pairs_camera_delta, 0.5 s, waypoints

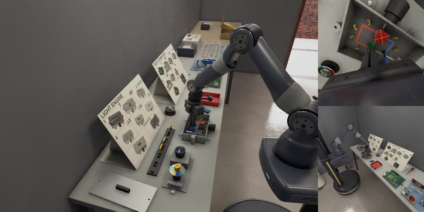R 185 86 1238, 1 84 54, 47 47 -75, 4. Base. Camera 771, -2 -85 -53

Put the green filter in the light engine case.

position x=+0 y=+0 z=+0 rotation rx=+0.0 ry=+0.0 rz=+0.0 grip=+15 | base forward=+0 left=+0 turn_left=+0.0
